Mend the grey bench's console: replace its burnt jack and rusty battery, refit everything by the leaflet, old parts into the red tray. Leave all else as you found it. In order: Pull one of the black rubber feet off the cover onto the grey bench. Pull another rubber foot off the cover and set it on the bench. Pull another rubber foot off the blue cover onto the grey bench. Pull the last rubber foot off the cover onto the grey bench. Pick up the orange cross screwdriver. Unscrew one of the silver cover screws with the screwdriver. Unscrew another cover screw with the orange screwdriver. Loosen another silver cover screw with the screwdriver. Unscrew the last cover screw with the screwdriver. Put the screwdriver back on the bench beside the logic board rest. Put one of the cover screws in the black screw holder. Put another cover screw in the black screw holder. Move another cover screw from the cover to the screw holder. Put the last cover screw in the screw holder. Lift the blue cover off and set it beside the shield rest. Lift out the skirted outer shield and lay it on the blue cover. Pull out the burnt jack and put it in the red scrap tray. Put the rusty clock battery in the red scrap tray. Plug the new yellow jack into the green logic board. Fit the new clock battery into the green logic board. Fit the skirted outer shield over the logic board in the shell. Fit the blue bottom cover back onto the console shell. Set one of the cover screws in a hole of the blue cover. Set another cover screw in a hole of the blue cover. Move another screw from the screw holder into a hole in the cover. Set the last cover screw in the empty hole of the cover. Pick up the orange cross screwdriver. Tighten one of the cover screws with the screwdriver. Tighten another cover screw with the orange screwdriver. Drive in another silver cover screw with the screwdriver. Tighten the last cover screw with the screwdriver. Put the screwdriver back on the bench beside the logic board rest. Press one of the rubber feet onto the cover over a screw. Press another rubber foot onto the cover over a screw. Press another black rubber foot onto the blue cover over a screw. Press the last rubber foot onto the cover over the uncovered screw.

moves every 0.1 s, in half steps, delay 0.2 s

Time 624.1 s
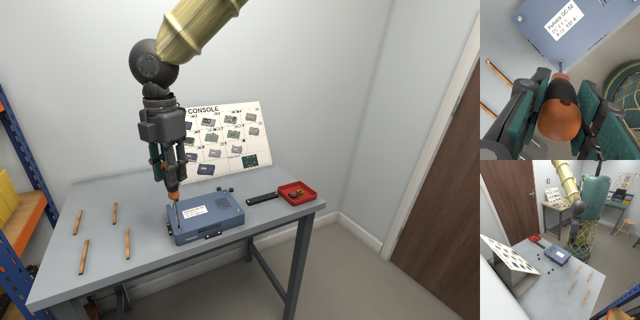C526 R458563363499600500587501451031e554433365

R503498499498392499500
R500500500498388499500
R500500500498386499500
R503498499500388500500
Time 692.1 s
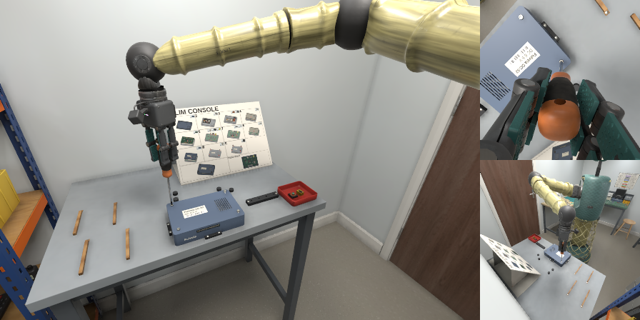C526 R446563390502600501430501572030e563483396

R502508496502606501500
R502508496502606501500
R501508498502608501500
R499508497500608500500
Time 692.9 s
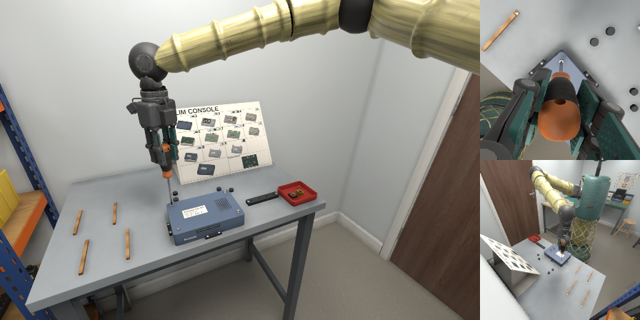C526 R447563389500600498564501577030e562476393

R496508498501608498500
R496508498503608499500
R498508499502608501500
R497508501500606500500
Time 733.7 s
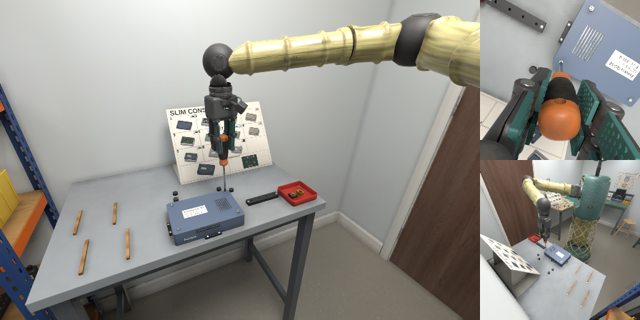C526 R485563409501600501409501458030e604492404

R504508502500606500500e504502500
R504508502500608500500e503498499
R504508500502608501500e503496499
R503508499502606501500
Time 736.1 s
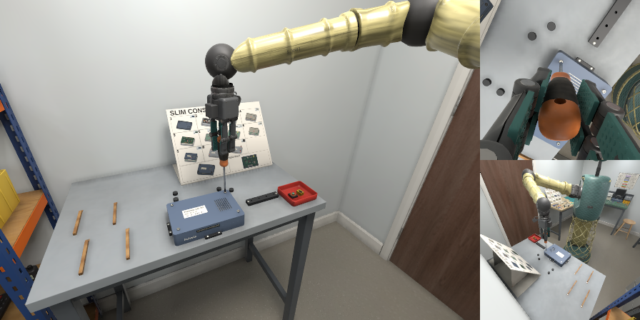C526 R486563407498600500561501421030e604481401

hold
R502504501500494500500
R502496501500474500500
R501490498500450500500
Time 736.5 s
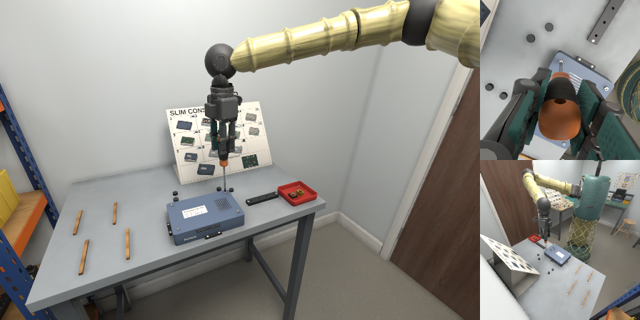C526 R486563407498600500562501422030e604481401

R501488498500422500500
R504494497501404498500
R503498499501396498500e504516505
R502498501498394499500
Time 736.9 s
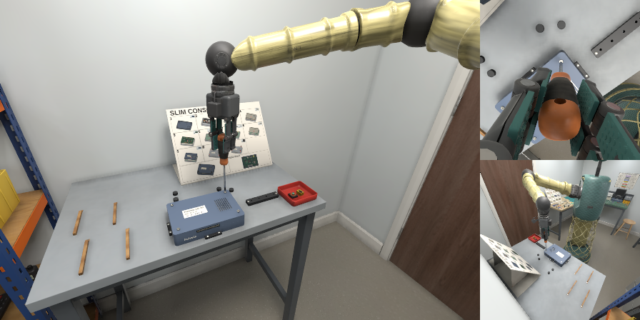C526 R486562407498600500593501464030e605482401

R502500501498398499500
R503500499500400500500
R503498499500398500500
R502498501500396500500e503518504
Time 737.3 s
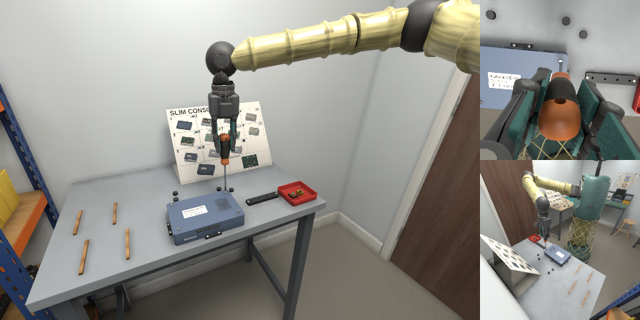C526 R487562407500600499592501539030e605485402

R499498502500396500500
R501500503498396499500
R499498502498396499500
R499500502500396500500
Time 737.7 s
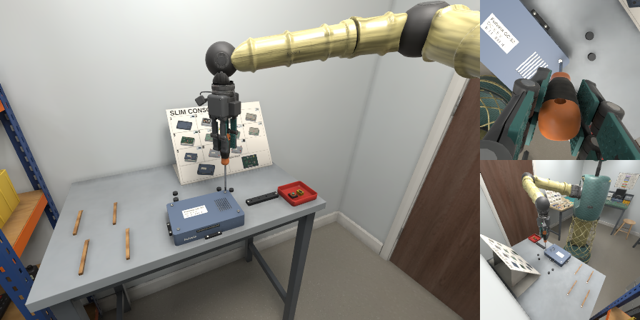C526 R487562408500600499547501588030e605487403

R497500501500396500500
R497498501500394500500e496512503
R497498501500394500500
R497500501500396500500
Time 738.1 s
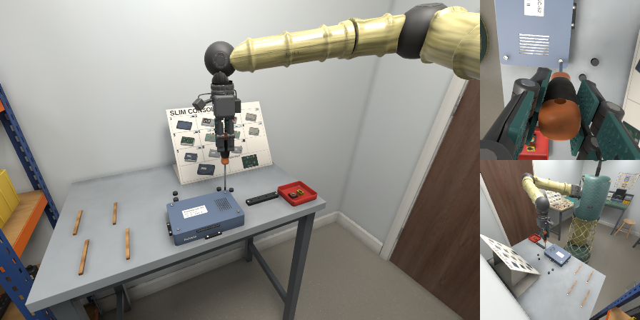C526 R487562409501600500462501593030e605489403

R496498498500396500500
R496498498500394500500e499510502
R496498498498396499500
R496500498499396497500
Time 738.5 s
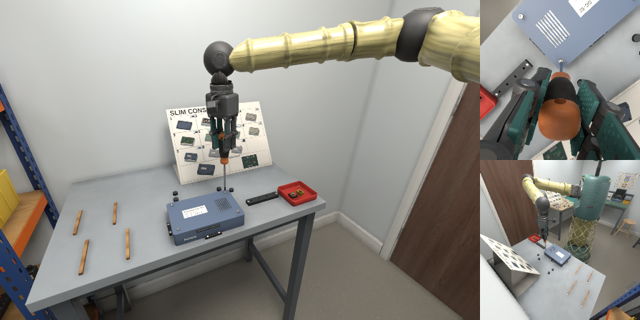C526 R486561409501600501408501539030e605491403

R496498498500396500500
R497500496500396500500e504512502
R497502496500396500500
R497510496500396500500
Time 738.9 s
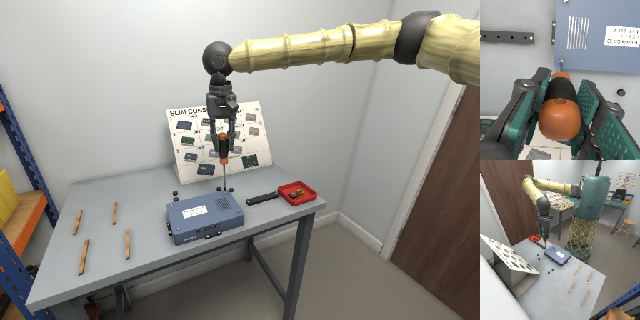C526 R485562409501600501407501463030e604492404

R497514496500406500500
R499510497500474500500
R500508500500554500500e497504501
R501508503500596500500e497502501
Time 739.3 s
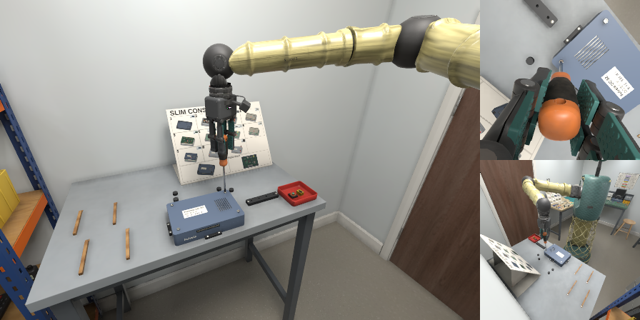C526 R485563408500600502440501420030e604494404

R501508503500606500500e496498500
R504508502500606500500e503496499
R504508500502606501500e503496499
R504508500502606501500e503496499
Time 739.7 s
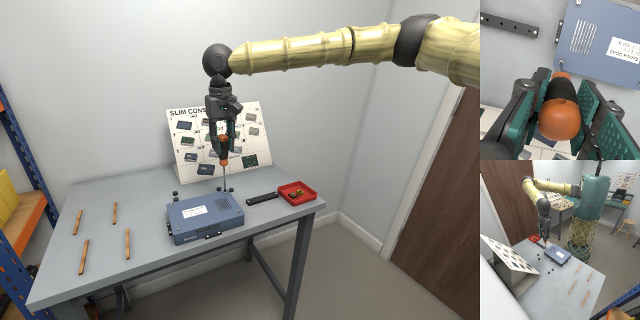C526 R486563409501600501402501480030e604493404

R502508501500608500500e503496499
R502508501500608500500e503496499
R503508499500606500500
R504508497502606501500
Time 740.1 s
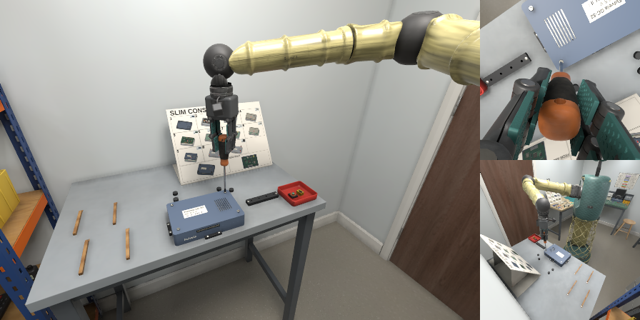C526 R486563409502600500416501555030e604492403

R504508497502608501500
R501508498500608500500
R501508498500608500500e503498499
R502508496502606501500e504500500
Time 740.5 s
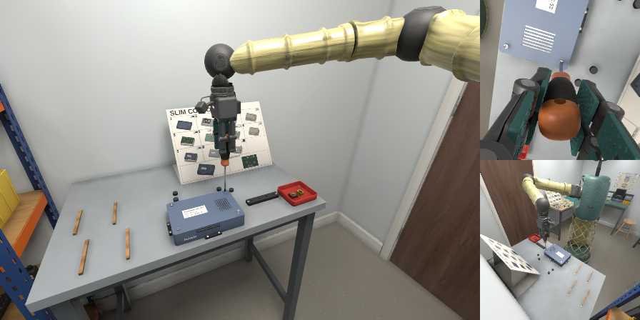C526 R487563408501600499469501595030e605490403

R502508496502606501500e503496499
R499508497502608501500e501492498
R499508497501606498500e498496499
R498508499501608498500
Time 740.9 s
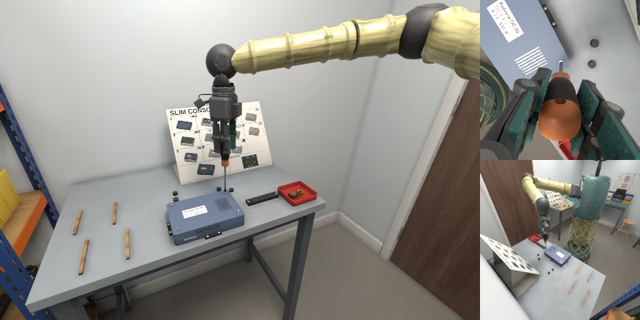C526 R487563408500600498553501585030e605488403

R498508499502608501500
R499506497502606501500
R496506498503606499500
R496506500501608498500
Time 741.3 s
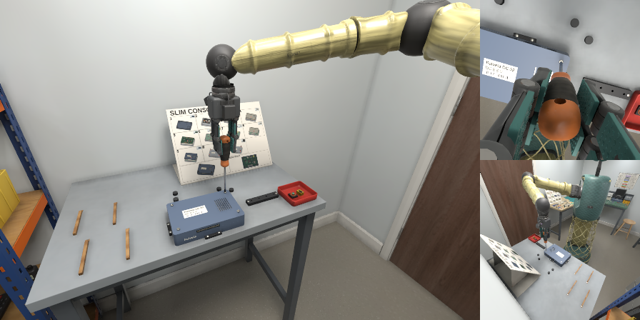C526 R487563407498600499597502523030e605486402

R496506500501608498500e494494499
R497506501502608501500
R497506501502608501500
R497506501501586498500
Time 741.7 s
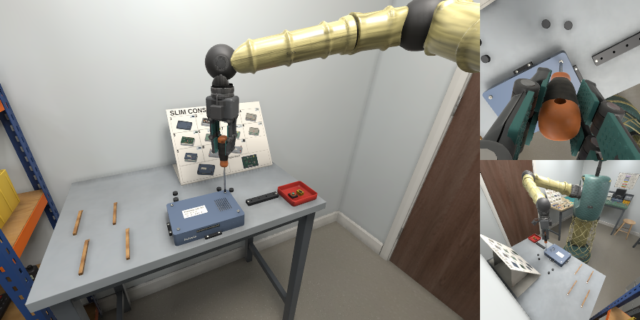C526 R486563407498600500586501449030e604484402

R498506499501546498500
R500506500
hold
hold
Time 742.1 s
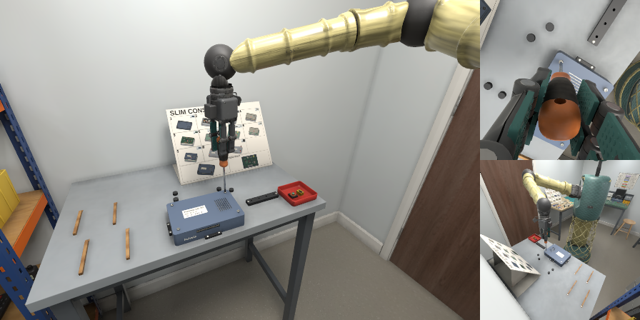C526 R485563407499600501562501422030e603482401

R502506501500492500500
R502504501500480500500
R500496500500476500500
R500488500501480498500
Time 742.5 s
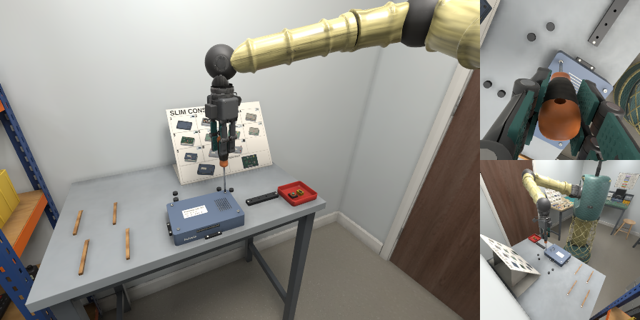C526 R486563407498600500568502426030e604482401

R500482500501490498500
R499482497500490500500
R499484497500462500500
R500486496500430500500e504510502
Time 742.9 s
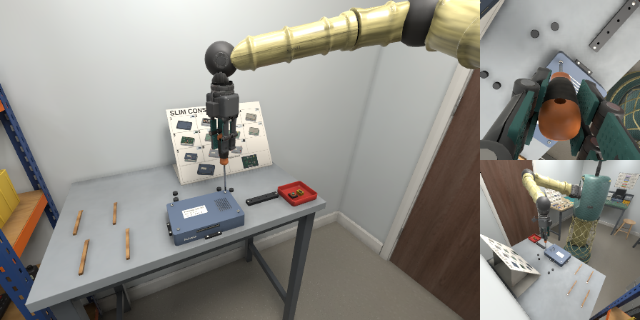C526 R486561407498600500575501434030e604481401

R501490494498408499500e505514503
R503494490498398499500e505512503
R505494487500396500500e505510503
R505496482500396500500e505512503
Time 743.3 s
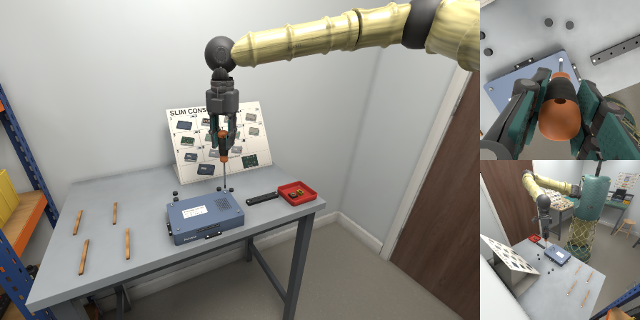C526 R486559406499600499598501482030e605483402

R506496480500394500500
R509498480498394499500
R509496480498394499500
R509496475498392499500
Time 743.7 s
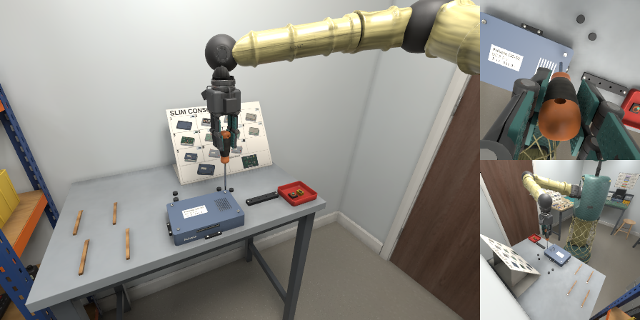C526 R488558402500600499576501564030e607485402

R508498472500388500500e508510502
R510500473500388500500e510514503
R510500473498390499500e510514503
R510498473498390499500
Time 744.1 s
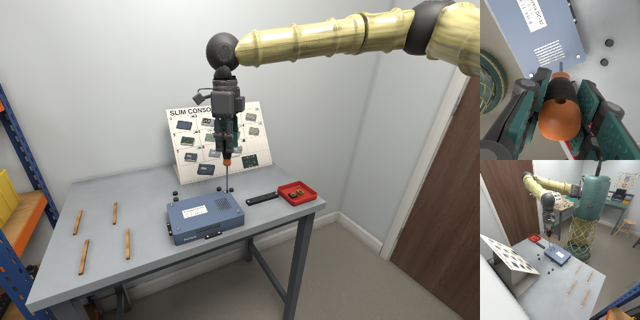C526 R490558397501600499505501600030e608487402

R509498471498390499500
R509498471500388500500
R510500473500390500500e508512502
R510502476498390499500
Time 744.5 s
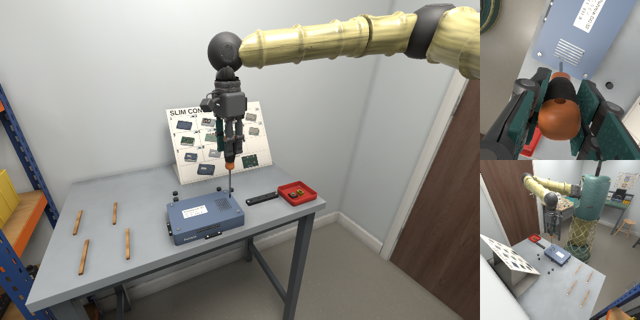C526 R492558392502600500438501578030e609488403

R508502477498388499500
R507500479500390500500
R507500479500392500500e506510501
R505502482498394499500e508512502
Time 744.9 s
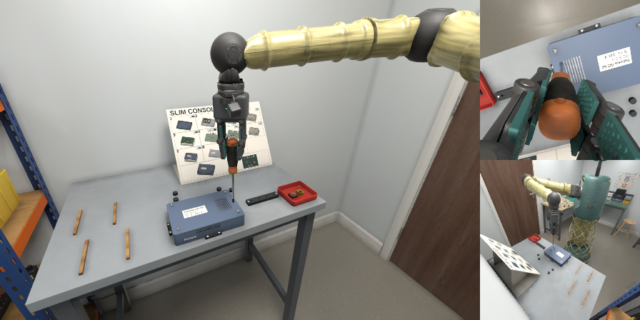C526 R494558387501600501400501497030e611490403

R505502487498394499500e506510501
R503502490500396500500e506510501
R502502492500394500500e502510501
R501502494500410500500
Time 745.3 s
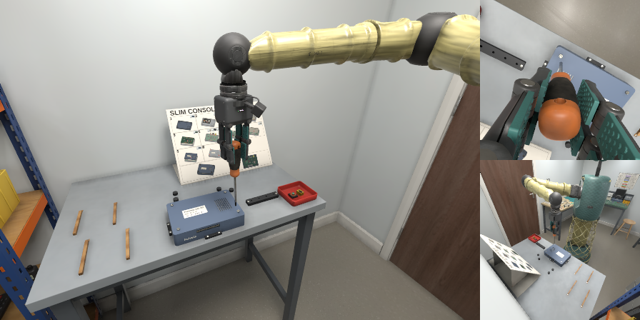C526 R495559384500600501432501427030e613493403

R499500497500450500500
hold
hold
R506504494
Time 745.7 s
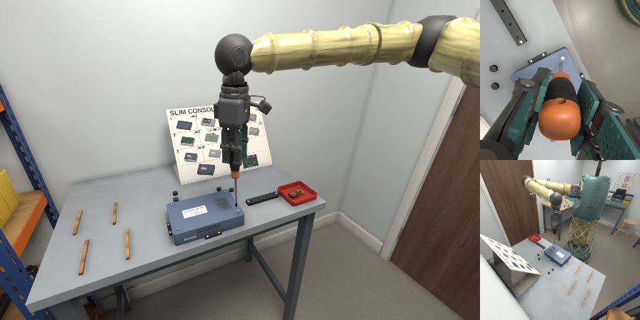C526 R495559383499600501468501405030e613494403

R511512492500496500500
R508518493500474500500
R502518496498462499500
R498512499500510500500
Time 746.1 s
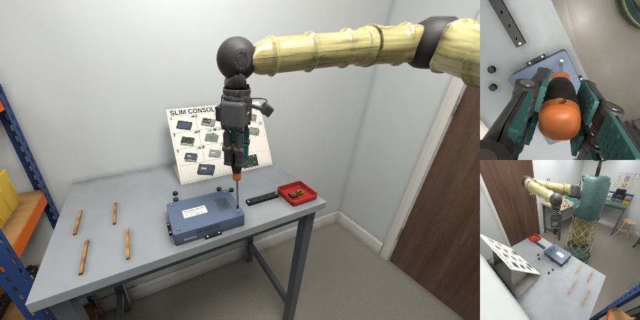C526 R497561382499600501475501403030e614494403

R500508500500570500500
R502508501500598500500e500502500
R501506503500604500500e502504501
R501506503500606500500
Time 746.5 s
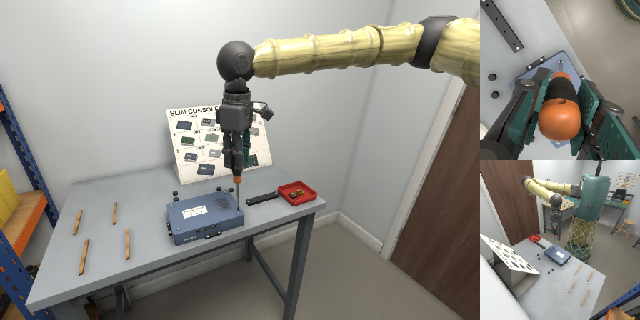C526 R497562383500600502444501417030e614494403

R502506501500606500500
R504506500500606500500
R504506500500604500500e504500500
R504506500500604500500
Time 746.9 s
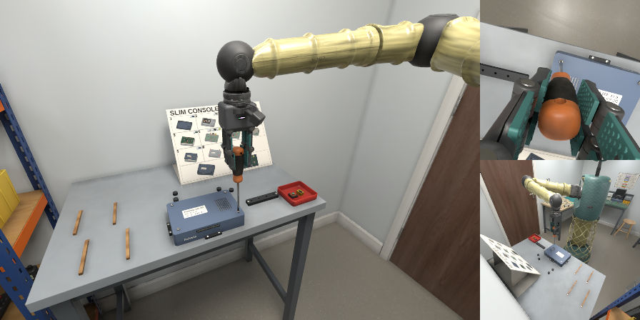C526 R497562383501600501402501481030e614493403

R503506499500606500500
R503506499500606500500
R504506497500606500500e503502499
R504506497500606500500
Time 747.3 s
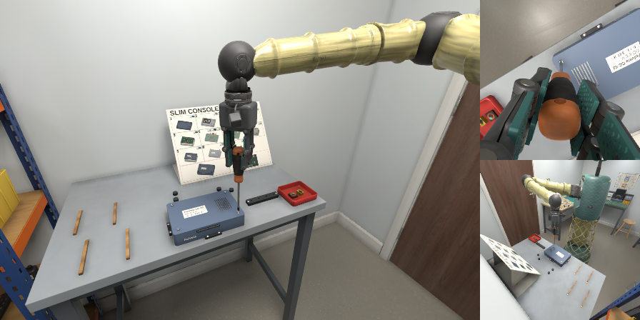C526 R498562383501600500416501554030e615491403

R502506496500606500500
R502506496500606500500
R500506496500604500500e500502500
R500506496500606500500
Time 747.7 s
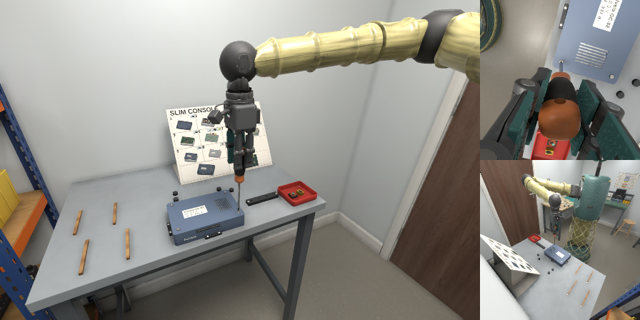C526 R498562383501600499478501598030e615490402

R499506497500606500500
R500506496500606500500
R500506496502606501500e501494498
R497506496502606501500
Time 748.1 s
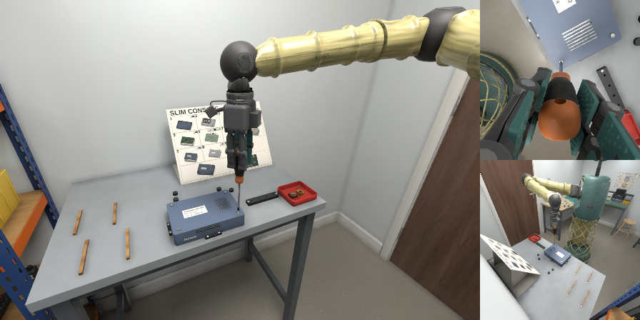C526 R498562382500600499552501585030e616489402

R496506498500606500500
R496506498500606500500e496498500
R496506498500604500500
R498506499500604500500
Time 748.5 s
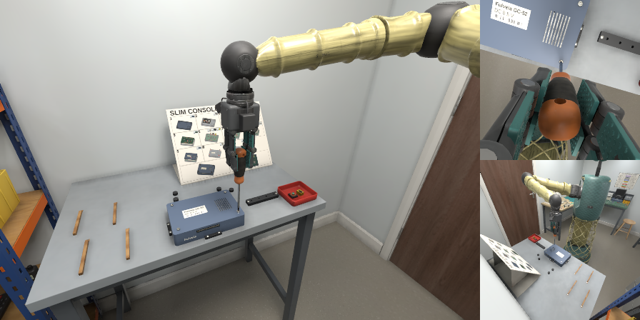C526 R498562381499600499597501524030e615488402

R497506501500606500500
R496506500500606500500e494496499
R497506501501586498500
R499506502500546500500
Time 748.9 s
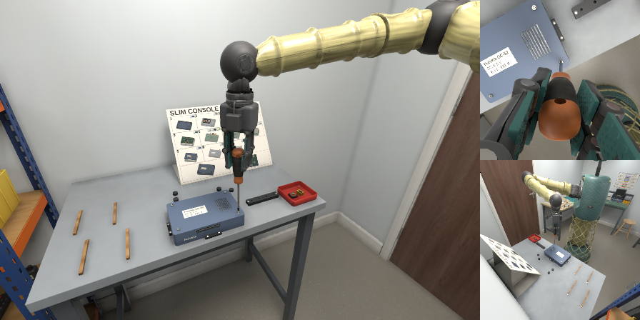C526 R497562381499600500586501450030e614486402

hold
hold
R500506500
R500502500501492498500
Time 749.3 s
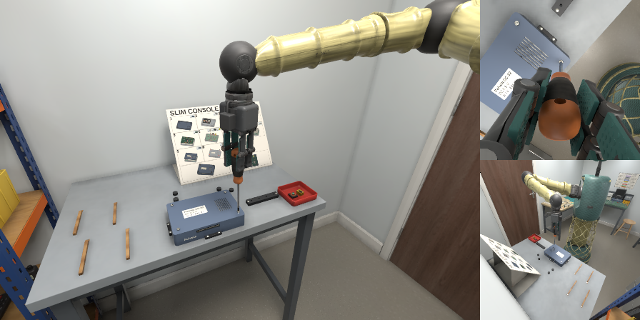C526 R497562381498600500575501434030e614485401

R502492501498472499500
R504488502498446499500
R503490499498422499500
R501496498500406500500e501512503
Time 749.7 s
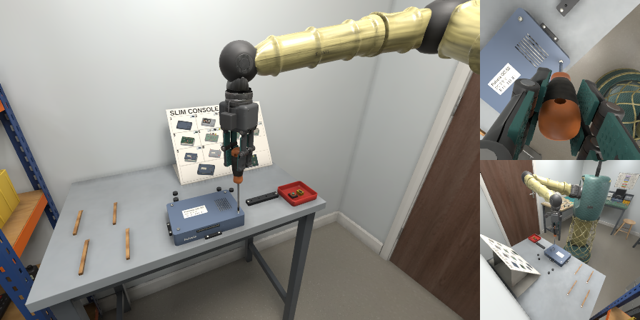C526 R497561382499600499587501451030e615485401

R501498498500400500500
R503500499500400500500
R502500501500400500500
R502498501500398500500e499512502
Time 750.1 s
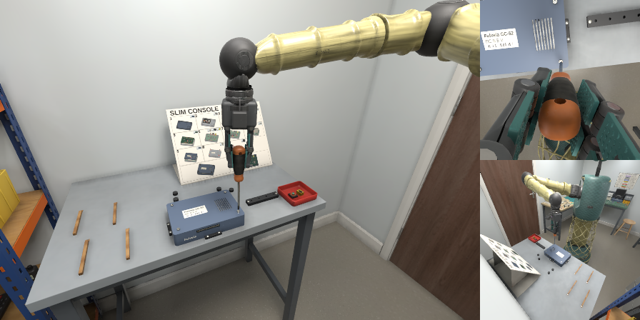C526 R498561382499600499598501521030e615487402

R502498501498396499500
R502500501498394499500
R499500502500394500500
R497498501500396500500e496510503
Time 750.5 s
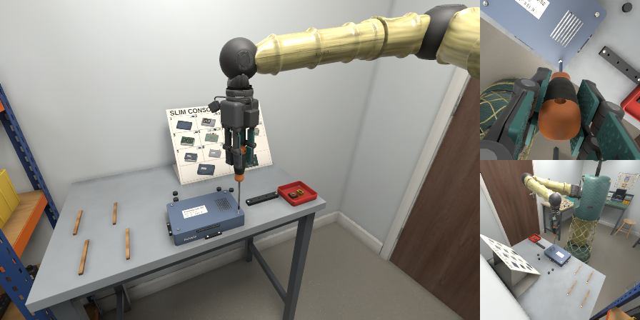C526 R498561382501600498556501583030e615489402

R500498500500396500500
R499500502500396500500
R499500502500394500500
R498498499498394499500e495510502
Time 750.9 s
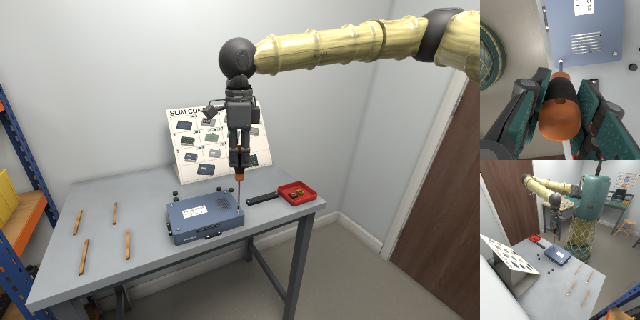C526 R498561383501600500481501598030e615490402

R496498498498396499500
R497500501500396500500
R497498501500396500500
R496498498500394500500e499510502
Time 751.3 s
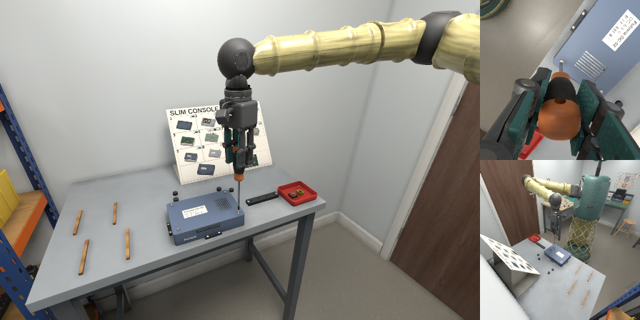C526 R498561383501600500418501557030e614492403

R496498498500394500500
R496500498500396500500
R497500496500396500500
R498500495500396500500e504510502
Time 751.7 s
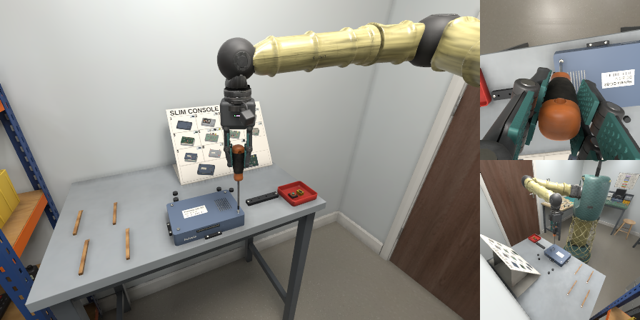C526 R497561383501600501402501482030e614493403

R497502496500396500500
R499508497500396500500
R499514497500406500500
R499510497500474500500
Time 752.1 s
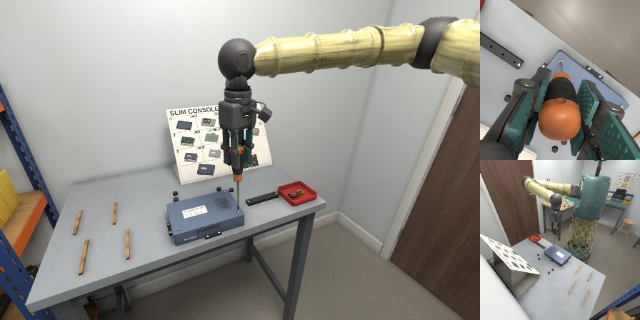C526 R497562383499600502443501418030e615495403

R500508500500554500500e497506501
R501506503500596500500e496502500
R501506503500606500500
R502506501500606500500
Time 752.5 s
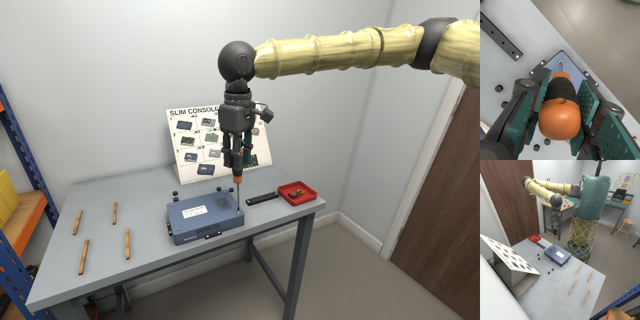C526 R497562383500600502429501430030e614495403

R502506501500606500500e500500500
R502506501500606500500
R502506501500608500500
R503506499500608500500
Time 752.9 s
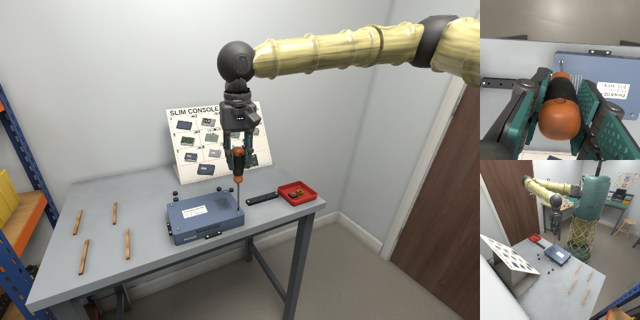C526 R497562383501600501400501499030e614494403

R504506497502608501500e504502500
R504506497502606501500
R503506499500606500500
R501506498500606500500
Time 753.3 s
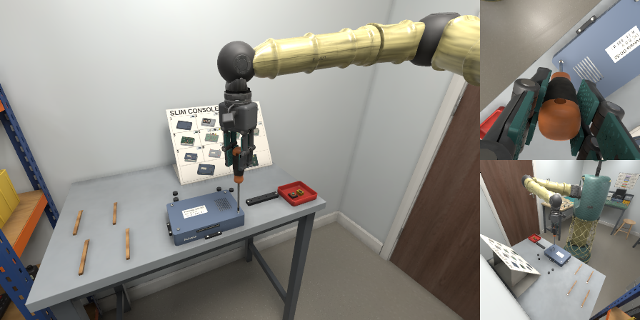C526 R498563383501600501428500570030e614493403

R501506498500608500500e504500500
R502506496502608501500
R502506496502608501500
R499506497500606500500
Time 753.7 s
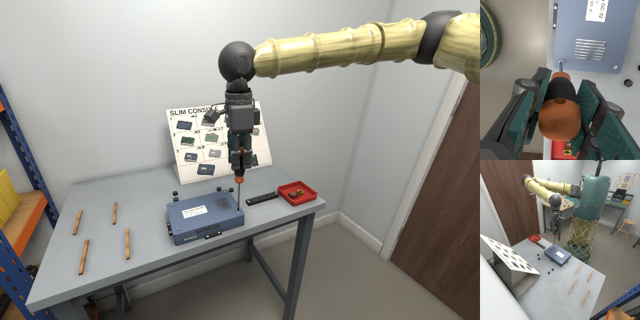C526 R498563382501600499498501600030e615491403

R499506497500606500500e498500499
R499506497502608501500
R499506497502608501500
R498506499500606500500
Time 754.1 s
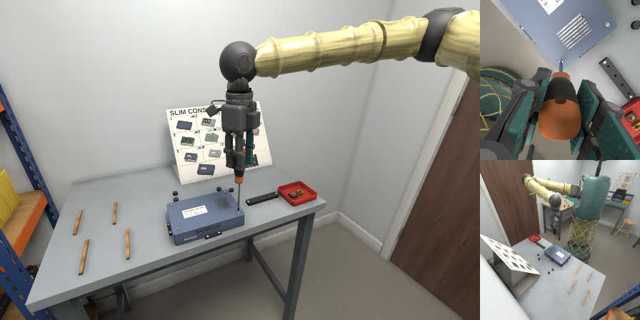C526 R498563382500600499569501572030e615490402

R496506498501606498500e496496500
R496506498501606498500
R498506499502606501500
R498506499502608501500
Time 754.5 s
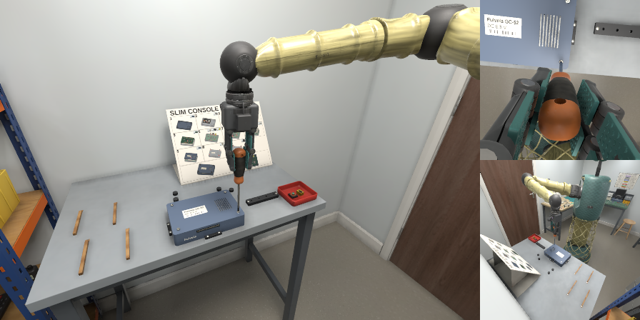C526 R498563381499600499600501504030e615488402

R497506501500608500500e494496499
R497506501501584498500
R500506500501542498500
R500506500500514500500
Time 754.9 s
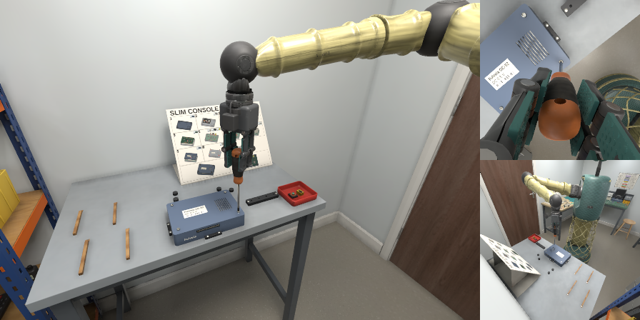C526 R497563381499600500578501437030e615487402

hold
hold
R502496501500480500500
R503488499500454500500
